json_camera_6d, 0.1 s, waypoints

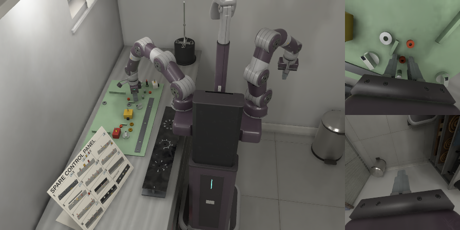R 604 -209 1880, 7 57 82, -99 -9 14, 0. L -239 -113 2240, 4 72 70, -19 -68 71, 30. Base. Camera 2309, -3 -72 -69
{"right": {"position": [0.604, -0.209, 1.880], "rotation": [-0.158, 0.817, -0.555, -0.985, -0.093, 0.143], "gripper": 0.000}, "left": {"position": [-0.239, -0.113, 2.240], "rotation": [-0.982, 0.156, -0.111, -0.188, -0.679, 0.710], "gripper": 0.030}, "base": [0.000, 0.000, 0.000]}

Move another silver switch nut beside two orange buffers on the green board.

{"right": {"position": [0.604, -0.209, 1.879], "rotation": [-0.155, 0.821, -0.549, -0.986, -0.092, 0.141], "gripper": 0.000}, "left": {"position": [-0.278, -0.123, 2.219], "rotation": [-0.778, 0.490, -0.393, -0.624, -0.535, 0.570], "gripper": 0.042}, "base": [0.000, 0.000, 0.000]}
